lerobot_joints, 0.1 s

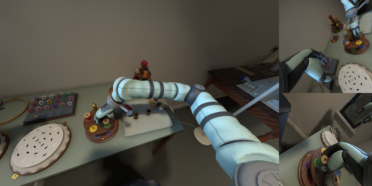R joints 81 46 -60 111 106 -71 8, 445 14 111, -1 1 -100, 0 100 1, 21, tips 13 22 105, 21 55 106, 5 55 105. L joints 75 108 -43 122 129 -67 23, 466 295 272, 0 -1 -100, -82 57 0, 39, tips 12 -13 104, 20 -65 105, 5 -65 105. Torso joints 148. Base. Head -20 31. Camera 212 -29 519, 64 -29 -71, -33 -94 9
{"right_j1.pos": 80.6, "right_j2.pos": 45.5, "right_j3.pos": -59.9, "right_j4.pos": 111.4, "right_j5.pos": 106.4, "right_j6.pos": -71.2, "right_j7.pos": 7.9, "right_grip.pos": 26, "right_thumb_x.pos": 13.2, "right_thumb_y.pos": 21.9, "right_thumb_z.pos": 104.7, "right_index_x.pos": 20.7, "right_index_y.pos": 55.3, "right_index_z.pos": 105.6, "right_middle_x.pos": 4.5, "right_middle_y.pos": 55.2, "right_middle_z.pos": 105.2, "left_j1.pos": 74.9, "left_j2.pos": 108.4, "left_j3.pos": -43.0, "left_j4.pos": 122.1, "left_j5.pos": 129.2, "left_j6.pos": -67.1, "left_j7.pos": 23.4, "left_grip.pos": 48, "left_thumb_x.pos": 12.4, "left_thumb_y.pos": -13.5, "left_thumb_z.pos": 104.2, "left_index_x.pos": 20.1, "left_index_y.pos": -65.0, "left_index_z.pos": 105.4, "left_middle_x.pos": 5.4, "left_middle_y.pos": -64.9, "left_middle_z.pos": 105.2, "t1.pos": 147.6, "forward.pos": 0.0, "left.pos": 0.0, "turn_left.pos": 0.0, "pan.pos": -19.8, "tilt.pos": 31.3}

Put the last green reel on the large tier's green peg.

{"right_j1.pos": 80.3, "right_j2.pos": 45.4, "right_j3.pos": -60.0, "right_j4.pos": 111.4, "right_j5.pos": 106.0, "right_j6.pos": -71.0, "right_j7.pos": 7.8, "right_grip.pos": 28, "right_thumb_x.pos": 13.2, "right_thumb_y.pos": 21.3, "right_thumb_z.pos": 104.6, "right_index_x.pos": 20.4, "right_index_y.pos": 56.0, "right_index_z.pos": 105.7, "right_middle_x.pos": 4.5, "right_middle_y.pos": 56.0, "right_middle_z.pos": 105.2, "left_j1.pos": 74.9, "left_j2.pos": 108.4, "left_j3.pos": -43.0, "left_j4.pos": 122.1, "left_j5.pos": 129.2, "left_j6.pos": -67.1, "left_j7.pos": 23.4, "left_grip.pos": 49, "left_thumb_x.pos": 12.5, "left_thumb_y.pos": -13.5, "left_thumb_z.pos": 104.2, "left_index_x.pos": 20.1, "left_index_y.pos": -65.6, "left_index_z.pos": 105.4, "left_middle_x.pos": 5.4, "left_middle_y.pos": -64.6, "left_middle_z.pos": 105.1, "t1.pos": 147.6, "forward.pos": 0.0, "left.pos": -0.1, "turn_left.pos": 0.0, "pan.pos": -19.8, "tilt.pos": 31.3}
